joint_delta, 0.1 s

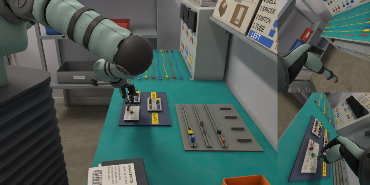R joints -12 71 -31 131 20 -73 89, 293 -374 67, 1 -21 -98, 99 -10 4, 6, tips 13 26 105, 13 52 106, 6 37 62. L joints 49 13 -22 96 53 -123 78, 554 82 256, 0 0 -100, -100 0 0, 81, tips 13 10 103, 18 -89 104, 3 -89 105. Torso joints 309. Base. Camera -493 -743 511, 84 35 -42, 38 -92 -2

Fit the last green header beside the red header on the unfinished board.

R524555456498464596389501t500500500i500500500m500500499 L500500500500500501500500 B500500500
